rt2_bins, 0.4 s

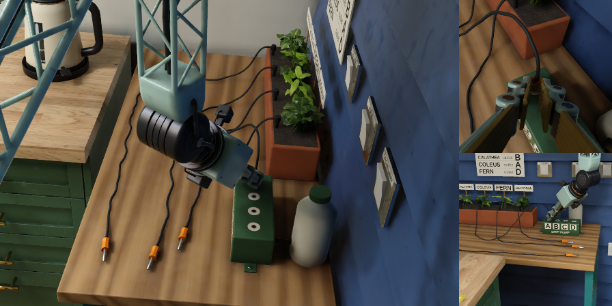R 621 -414 100, 59 -41 -70, -58 -82 0, 14. Camera -330 -349 843, 81 -2 -59, 3 -100 7

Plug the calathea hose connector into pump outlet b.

0 128 128 128 128 128 128 208
